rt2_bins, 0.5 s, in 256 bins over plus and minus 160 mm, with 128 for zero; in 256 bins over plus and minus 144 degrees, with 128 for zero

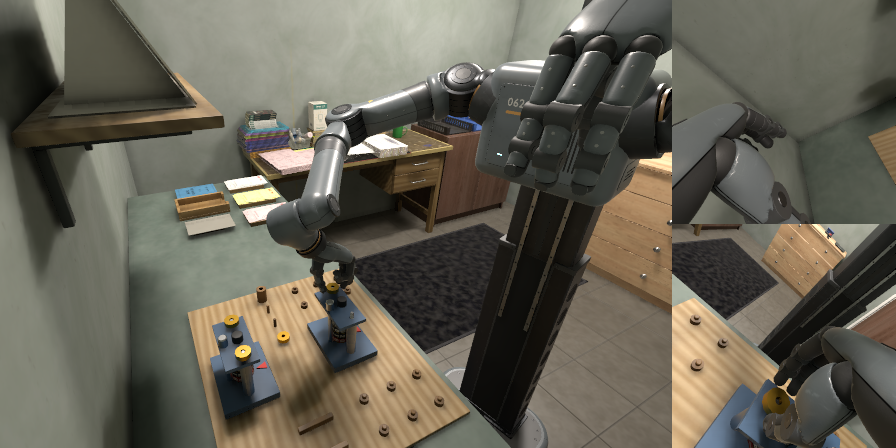R 485 -228 152, 1 1 -100, -99 15 0, 31, tips 17 23 124, 26 70 125, 6 70 124, -13 40 66. L 579 181 586, 0 0 -100, -100 -1 0, 96, tips 17 13 122, 29 -106 123, 6 -107 125, -18 -107 121. Base. Camera 918 281 674, -57 -66 -48, -76 65 1

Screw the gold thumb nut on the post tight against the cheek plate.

0 128 128 125 128 128 154 174 128 128 128 128 128 128 128 128 128 128 128 128 128 128 128 128 128 128 0 128 128 128 128 128 128 128 128 128 128 128 128 128 128 128
